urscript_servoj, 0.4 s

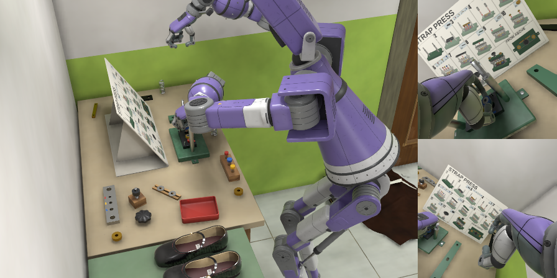R joints 116 55 -63 90 86 -79 4, 585 -241 301, 0 0 -100, 86 50 0, 18, tips 17 24 106, 17 71 108, 7 44 74, -10 40 66. L joints 106 4 -98 89 44 -99 117, 521 -56 52, 2 0 -100, -86 -50 -2, 7, tips 18 -31 106, 18 -62 108, 6 -44 63, -10 -42 56. Torso joints 406. Base. Camera -36 1410 1155, 24 -77 -59, -96 -28 -3
servoj([2.0186, 0.9522, -1.0917, 1.5714, 1.4971, -1.3725, 0.0736]) # right
rq_move(207) # right
set_thumb([0.017, 0.024, 0.106]) # right
set_index([0.017, 0.071, 0.108]) # right
set_middle([0.007, 0.044, 0.074]) # right
set_ring([-0.010, 0.040, 0.066]) # right
servoj([1.8441, 0.0691, -1.7135, 1.5533, 0.7609, -1.7218, 2.0503]) # left
rq_move(236) # left
set_thumb([0.018, -0.031, 0.106]) # left
set_index([0.018, -0.062, 0.108]) # left
set_middle([0.006, -0.044, 0.063]) # left
set_ring([-0.010, -0.042, 0.056]) # left
set_torso([0.406])
set_base([0.000, 0.000, 0.0000])

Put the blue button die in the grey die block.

set_index([0.017, 0.071, 0.107]) # right
set_middle([0.007, 0.044, 0.073]) # right
servoj([1.8279, 0.0674, -1.7228, 1.5449, 0.7462, -1.7114, 2.0551]) # left
rq_move(255) # left
set_thumb([0.018, -0.036, 0.104]) # left
set_index([0.020, -0.053, 0.104]) # left
